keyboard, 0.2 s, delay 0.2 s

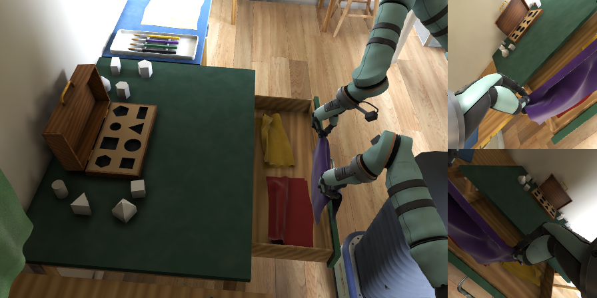R 314 763 720, 13 99 -1, -99 13 6, 0, tips 14 30 105, 18 42 106, 3 38 105. L 300 763 515, 12 99 -1, 99 -12 -6, 0, tips 17 -42 100, 18 -50 104, 5 -26 98. Base. Camera 1728, 4 76 65, 100 -5 0

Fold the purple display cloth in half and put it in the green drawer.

R> d30 f6 s2 l2 L> d30 f7 s2 l2
